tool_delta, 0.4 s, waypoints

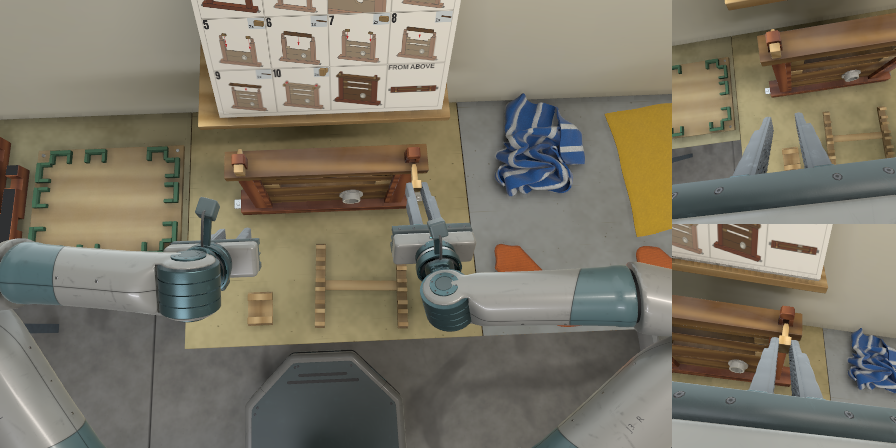R 153 802 250, -4 58 82, 100 0 4, 17. L -179 774 157, -2 91 42, 100 0 4, 34. Base. Camera 1110, 0 97 23, 100 0 0

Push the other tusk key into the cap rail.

R506500516500500500483 L500500500 B500500500
